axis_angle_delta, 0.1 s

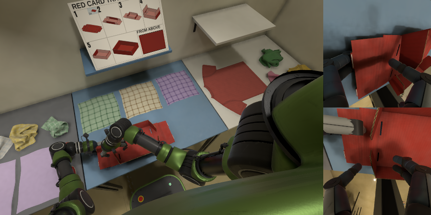R 392 112 99, 0 6 -100, 14 -99 -6, 70, tips 0 -44 144, 12 43 145, -12 43 145. L 465 178 21, -2 -50 -87, -4 -86 50, 46, tips 0 32 130, 12 -31 130, -12 -31 130. Base. Camera 95 -26 939, 46 -21 -86, -41 -91 0

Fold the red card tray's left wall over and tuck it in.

right position: 0.0 -3.1 0.4; rotation: -0.34 0.04 -0.94 4.8; gripper: 6.9; thumb: 0.0 0.0 0.0; index: 0.0 0.0 0.0; middle: 0.0 0.0 0.0
left position: 0.0 0.0 0.0; gripper: 4.6; thumb: 0.0 0.0 -0.1; index: 0.0 0.0 0.0; middle: 0.0 0.0 0.0
